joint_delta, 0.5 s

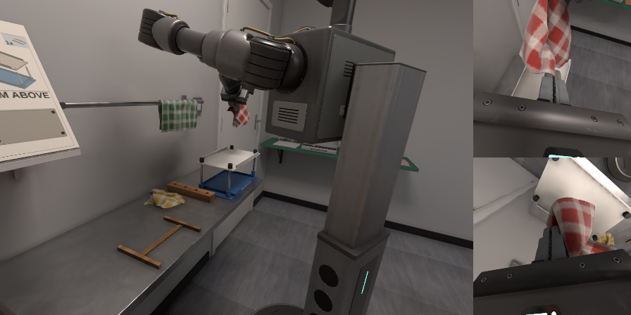R joints 121 9 -116 89 -66 18 95, 601 -92 414, 23 3 -97, -94 27 -21, 2. L joints 106 27 -102 131 -44 -35 130, 504 8 409, 54 -59 -60, -79 -61 -10, 2. Torso joints 868. Base. Camera -382 667 487, 76 -58 -28, -59 -81 7

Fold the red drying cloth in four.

R500499500499500500500498 L584473501474421652542501 B500500500
